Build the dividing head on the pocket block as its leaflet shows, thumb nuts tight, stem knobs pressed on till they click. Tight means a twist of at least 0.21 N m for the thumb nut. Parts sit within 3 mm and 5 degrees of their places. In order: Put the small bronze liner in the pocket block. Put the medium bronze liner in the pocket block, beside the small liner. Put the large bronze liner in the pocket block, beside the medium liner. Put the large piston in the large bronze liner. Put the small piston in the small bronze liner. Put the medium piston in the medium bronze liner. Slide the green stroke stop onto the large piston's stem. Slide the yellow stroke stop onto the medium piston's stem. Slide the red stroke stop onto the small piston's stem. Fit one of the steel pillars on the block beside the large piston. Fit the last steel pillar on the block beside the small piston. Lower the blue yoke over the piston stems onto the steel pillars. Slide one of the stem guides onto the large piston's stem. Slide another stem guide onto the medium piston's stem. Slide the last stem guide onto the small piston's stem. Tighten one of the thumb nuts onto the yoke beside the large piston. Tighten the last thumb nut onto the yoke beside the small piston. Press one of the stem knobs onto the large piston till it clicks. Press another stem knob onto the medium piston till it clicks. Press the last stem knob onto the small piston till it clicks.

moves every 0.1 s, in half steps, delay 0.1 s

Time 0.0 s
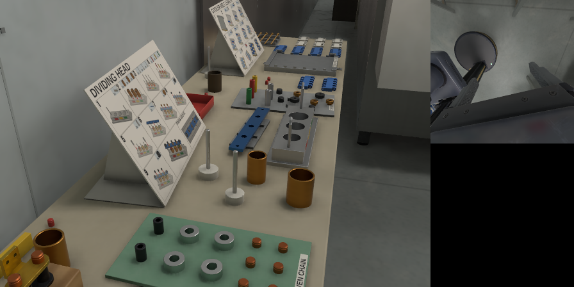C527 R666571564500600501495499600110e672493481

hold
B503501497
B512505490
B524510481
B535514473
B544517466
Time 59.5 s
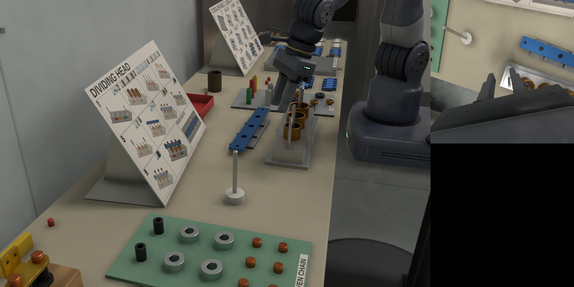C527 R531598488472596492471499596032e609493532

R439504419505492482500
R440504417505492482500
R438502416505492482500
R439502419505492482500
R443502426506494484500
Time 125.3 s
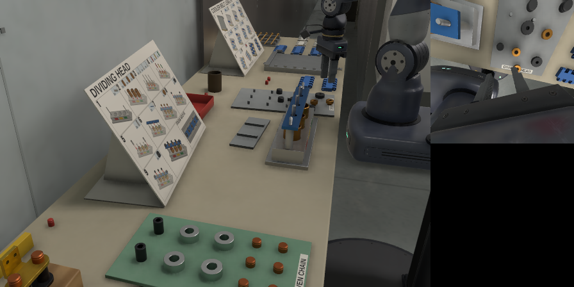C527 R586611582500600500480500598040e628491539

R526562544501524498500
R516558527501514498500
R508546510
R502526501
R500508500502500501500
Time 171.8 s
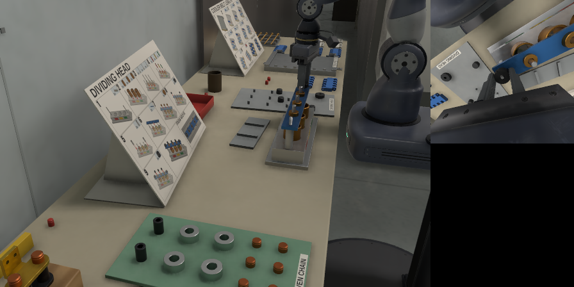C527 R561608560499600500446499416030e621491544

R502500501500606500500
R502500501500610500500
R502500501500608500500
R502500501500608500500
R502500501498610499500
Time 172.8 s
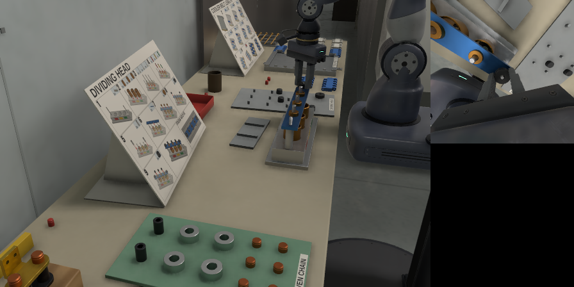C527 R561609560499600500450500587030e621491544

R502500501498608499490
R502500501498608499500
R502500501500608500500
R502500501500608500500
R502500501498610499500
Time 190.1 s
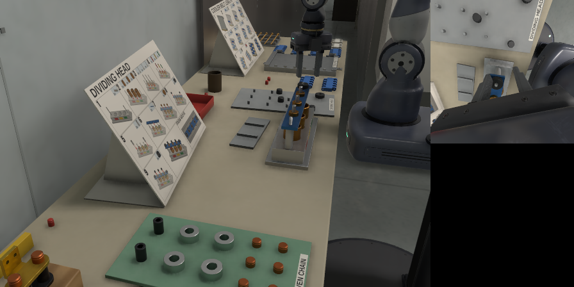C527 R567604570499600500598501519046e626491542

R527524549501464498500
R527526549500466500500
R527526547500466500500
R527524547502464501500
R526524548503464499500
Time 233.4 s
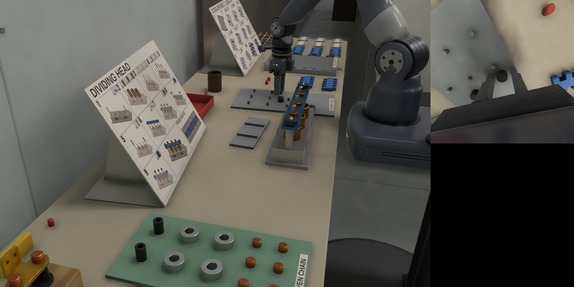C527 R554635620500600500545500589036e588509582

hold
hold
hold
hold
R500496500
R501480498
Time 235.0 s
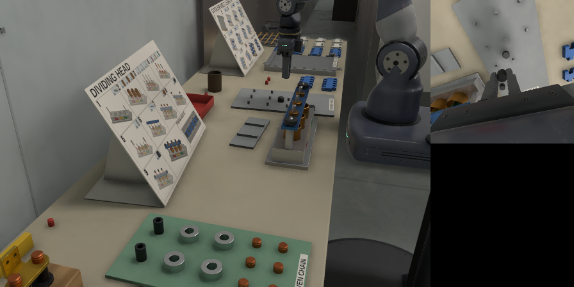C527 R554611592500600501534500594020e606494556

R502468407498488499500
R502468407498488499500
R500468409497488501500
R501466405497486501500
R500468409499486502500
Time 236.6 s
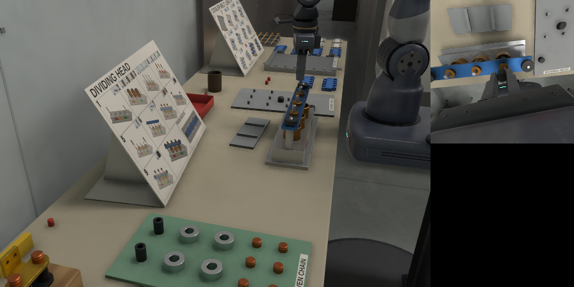C527 R555598545499600500513500599020e626491542

R503520502
R502518501
R502518501
R501516503
R501514503
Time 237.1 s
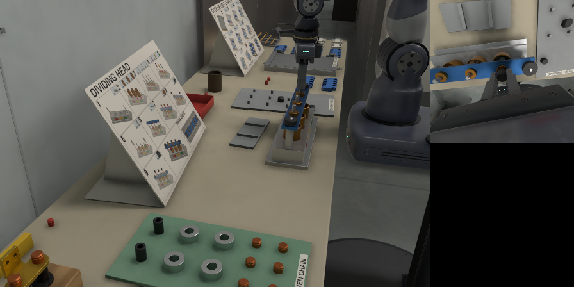C527 R557604545499600500513500599020e622491543

R500516500
R502520501
R502516501
hold
R502506501
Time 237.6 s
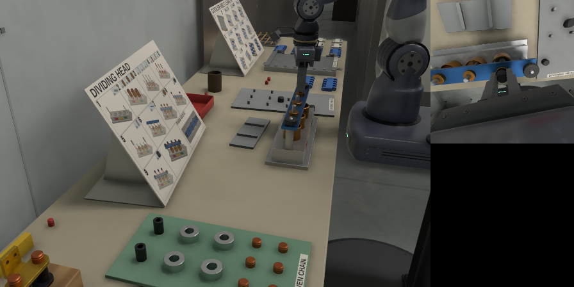C527 R556606545499600500513500599020e621491543

R502496501
R502486501
R502478501
R502478501
R500480500
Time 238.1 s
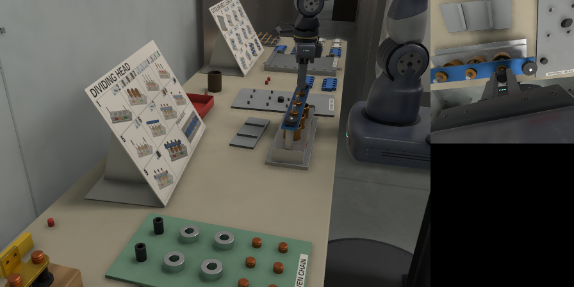C527 R557603545499600500513500599020e623491542

R499486502
R499486502
hold
hold
hold
hold
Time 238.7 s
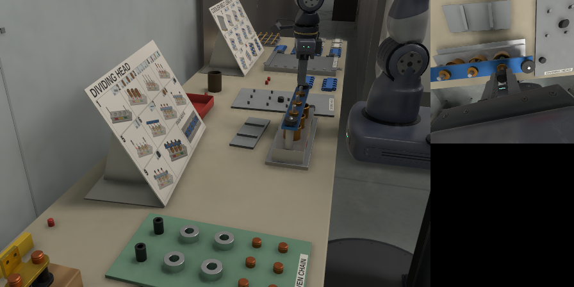C527 R556601545499600500513500599020e625491542

hold
R500502500
hold
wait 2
R501490503
R499482502
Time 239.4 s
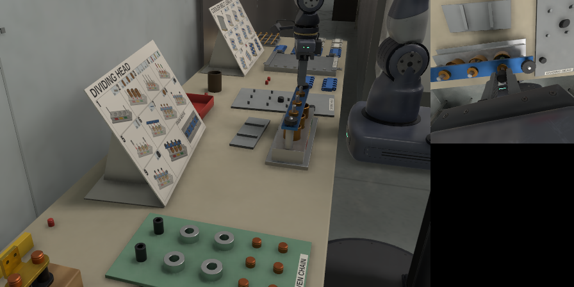C527 R556601545499600500513500599020e625491542

R494480501
R490484501
R492492502
hold
hold
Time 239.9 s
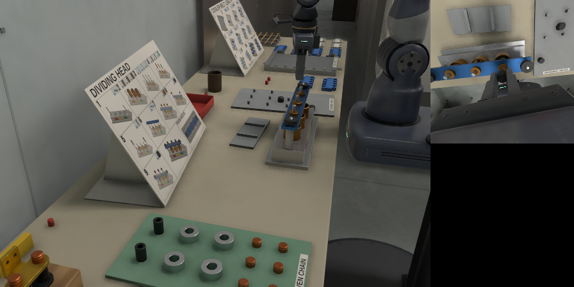C527 R555597545499600500513500599020e626491542

hold
R507514500
R513528499
R510530499
R504524501
R502520501
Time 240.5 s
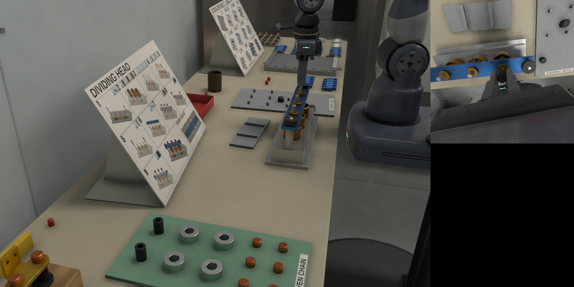C527 R556602545499600500513500599020e624491542

R501520503
R501518503
R502514501
R502518501
R502522501
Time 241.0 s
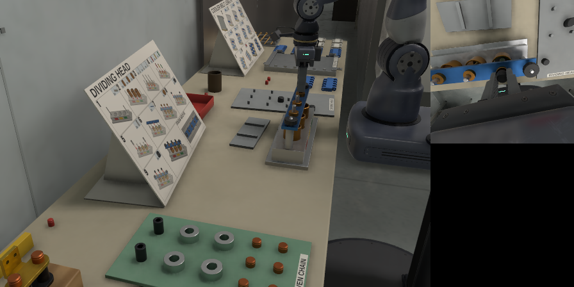C527 R557606545499600500513500599020e621491543

R502522501
hold
R502508501
R502498501
R502486501
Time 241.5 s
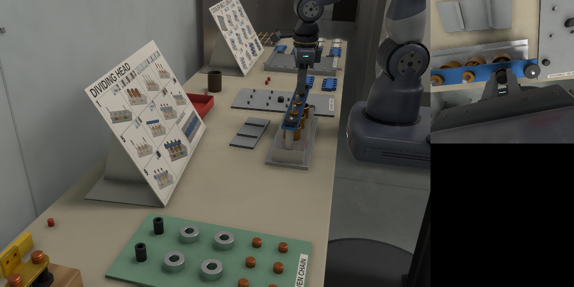C527 R556607545499600500513500599020e620491543

R502476501
R502476501
R502480501
R500484500
hold
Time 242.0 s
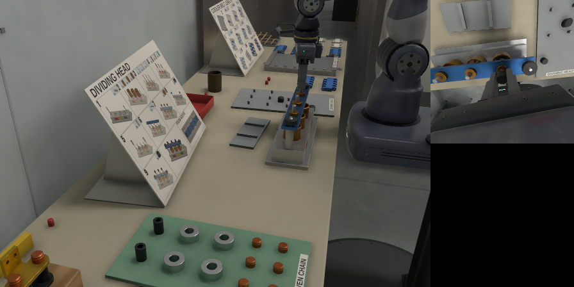C527 R557604545499600500513500599020e623491542

hold
hold
R499492502
R499482502
R494482501
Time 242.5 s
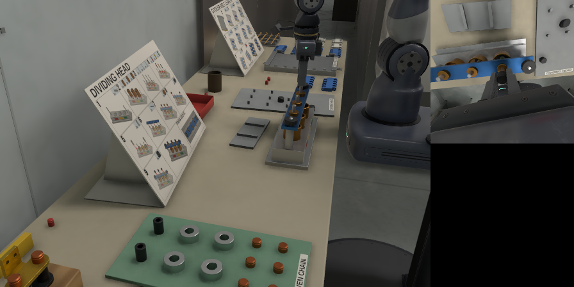C527 R556601545499600500513500599020e625491542

R492486502
R492492502
hold
hold
R502500501
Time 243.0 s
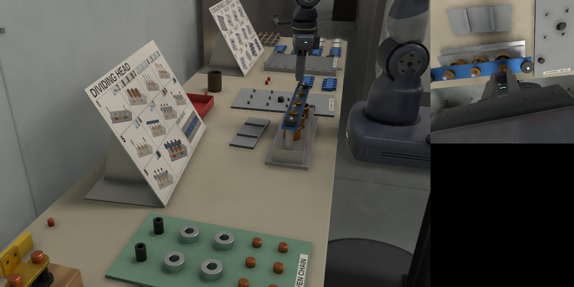C527 R555598545499600500513500599020e625491542

R502502501
R507514500
R513528499
R510528499
R504522501
R502520501
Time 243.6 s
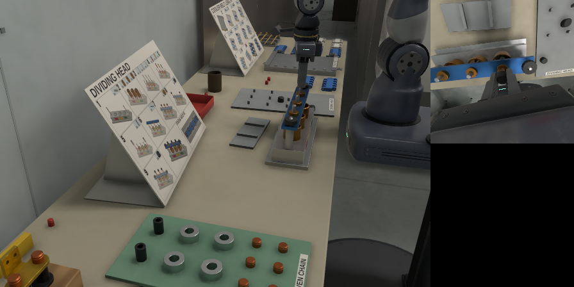C527 R557603545499600500513500599020e624491542

R502518501499500502510
R502512501499500502509
R502506501500500500500
hold
R500496500
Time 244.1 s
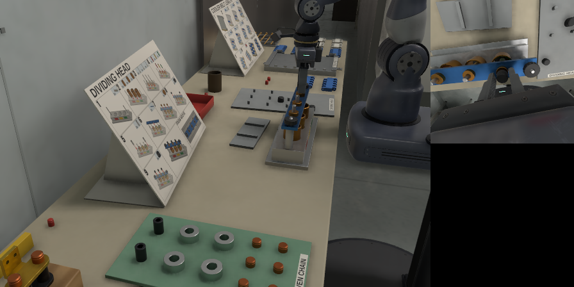C527 R557606545498600500513500599029e621491543

R499486502
R499476502501500498500
R502474501499500497500
R500476500
R499486502
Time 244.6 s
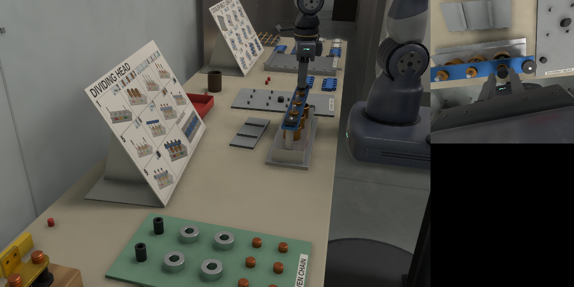C527 R557601545499600500513500599029e624491542

hold
hold
R502500501501500498478
hold
hold
hold
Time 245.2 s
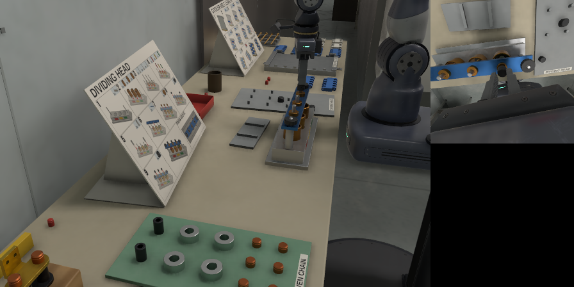C527 R557600545500600500513500599016e625491542

hold
hold
hold
R500506500
R500512500
R499514502
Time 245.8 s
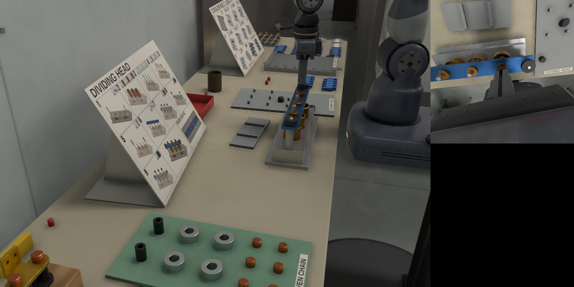C527 R557601545500600500513500599005e624491542

R502516501
R502522501
R502526501
R502526501
hold
R502516501
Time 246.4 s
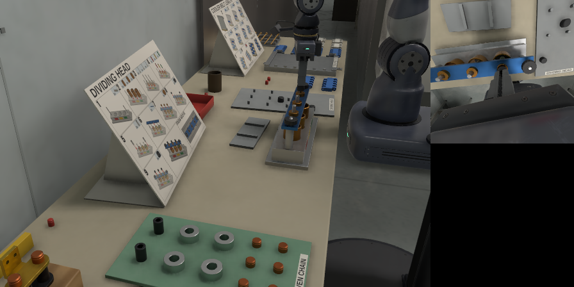C527 R556602545500600500513500599005e623491542

R502508501
R501498503
R502490501500500500526
R502490501
hold
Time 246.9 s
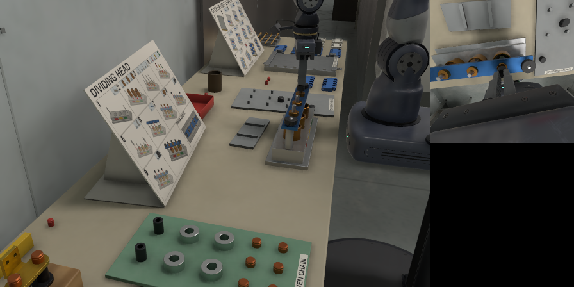C527 R557601545500600500513500599013e624491542

hold
hold
hold
hold
R500510500
R500518500
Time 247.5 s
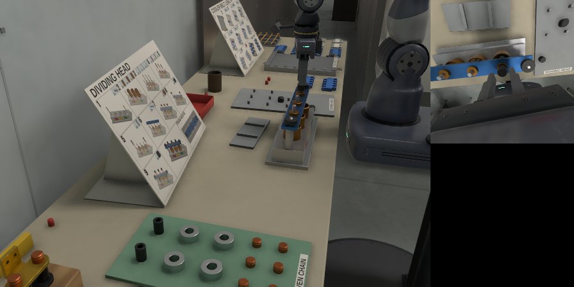C527 R557601545500600500513500599031e625491542

R501522503
R501520503
R500512500
hold
R502500501
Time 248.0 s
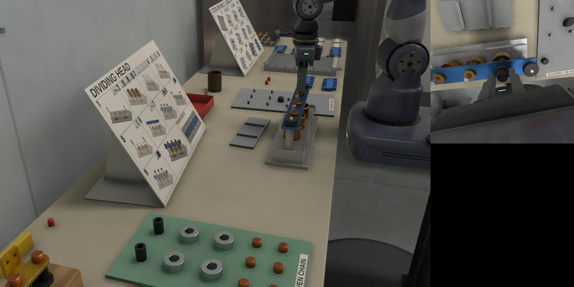C527 R557605545500600500513500599031e621491543

R501500503500500500482
hold
hold
hold
hold
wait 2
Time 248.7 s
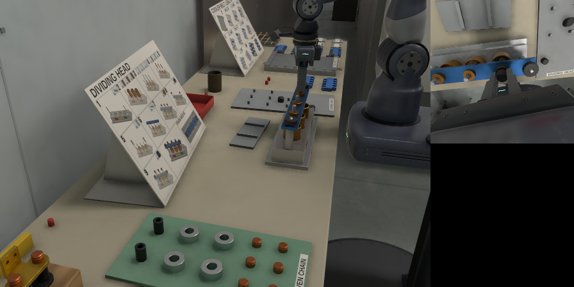C527 R557605545500600500513500599021e621491543

hold
R500498500
R500492500500500500490
R502484501
R502480501
R500480500
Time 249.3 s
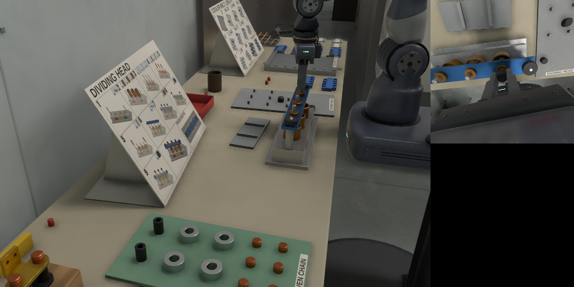C527 R557603545500600501513499599020e622491543

R500488500
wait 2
R501500503
R501508503
R500516500
R500518500500500500510
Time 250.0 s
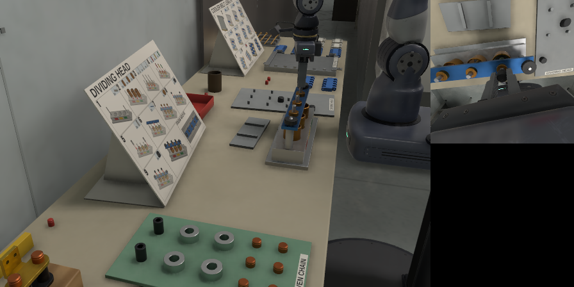C527 R557603545500600500512500599020e623491543

R502510501500500500509
R502502501
hold
R500496500
R502480501
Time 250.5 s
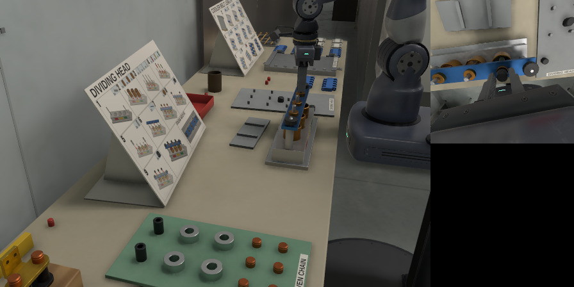C527 R557605545500600500513499599029e621491543

R503462507
R512460522499506502500
R523470542500514500500
R538486566500520500500
R546504583500524500507
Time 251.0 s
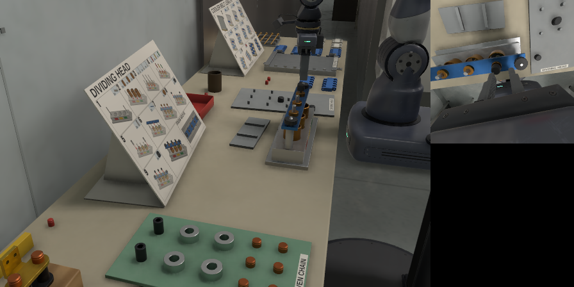C527 R559597550500600500518500598029e629491542

R548520590500526500500
R548536587501526498500
R541556573501522498500
R532574560501518498500
R521584540503512499500
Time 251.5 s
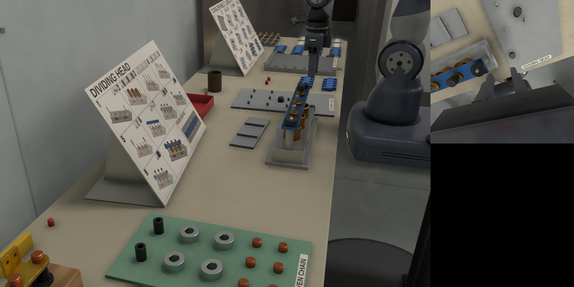C527 R571605572500600499540501592036e628491541

R513584523503506499500
R507570512
R502550504
R502524501
hold
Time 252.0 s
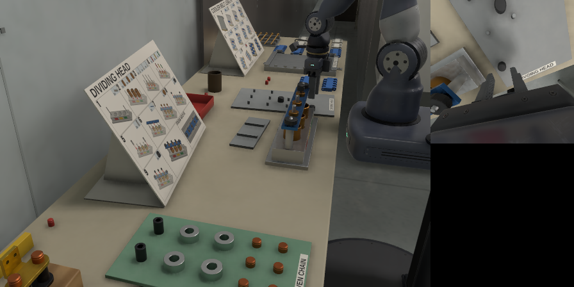C527 R575624579500600500545500589036e610493553

hold
R500500500
R500502500
R500510500
R500522500
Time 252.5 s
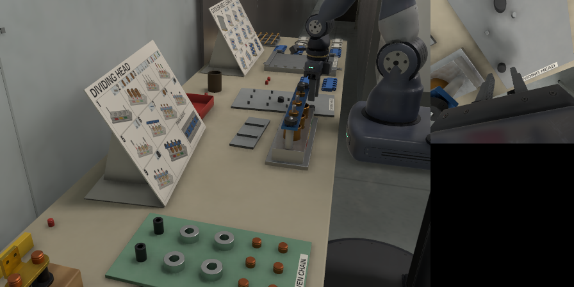C527 R575626579500600500545500589036e609494554

R498532499
R498536499
R500530500
R502522501
R502512501
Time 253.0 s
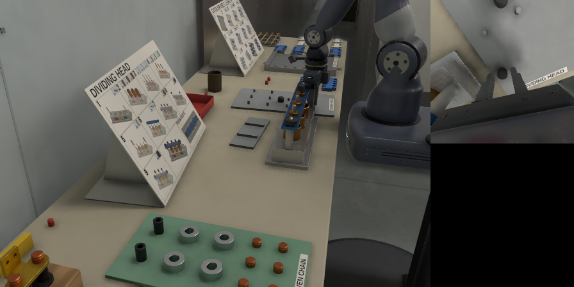C527 R574634579500600500545500589036e600497560

hold
hold
R500498500500502500476
hold
R500500500
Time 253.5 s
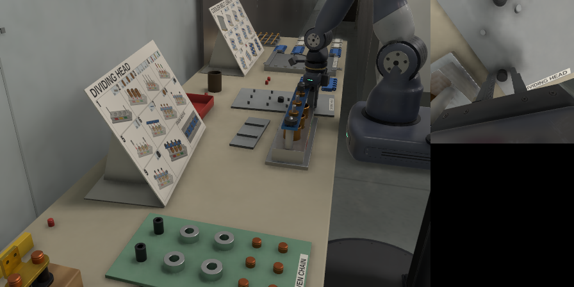C527 R574635579500600500546500589030e598497561

hold
hold
hold
R500496500
R500480500500500500490
R500460500
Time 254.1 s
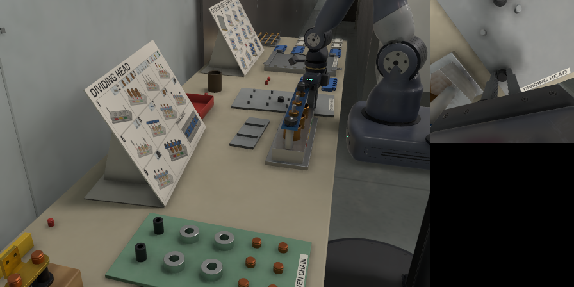C527 R574635579500600500546500589020e599497561

R500434493500498500500
R500412486500496500500
R497406472500492500500
R494412458498488499500
R489424440498482499500
